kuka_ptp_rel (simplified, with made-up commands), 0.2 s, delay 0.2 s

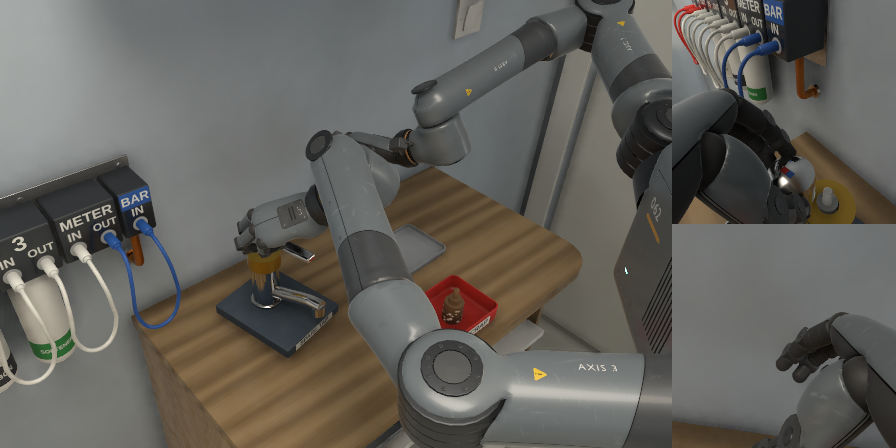R joints 90 101 -97 128 -148 56 -48, 571 -318 188, 58 21 -79, 61 -75 25, 67, tips 17 5 123, 27 88 125, 6 88 125, -16 88 121. L joints 81 25 -62 80 -143 79 -68, 649 -122 196, 31 -42 -85, -85 -53 -4, 32, tips 17 -21 123, 26 -71 125, 6 -69 124, -14 -43 57. Torso joints 593. Base. Camera 435 595 796, 11 -78 -61, -99 -16 2

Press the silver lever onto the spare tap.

R: PTP_REL {A1 0.03, A2 0.01, A3 0.02, A4 0.07, A5 0.01, A6 0.08, A7 0.00}
R: GRIP(66.2)
L: PTP_REL {A1 0.79, A2 -2.89, A3 -0.27, A4 -4.08, A5 -0.50, A6 -1.18, A7 -0.37}
L: GRIP(17.1)
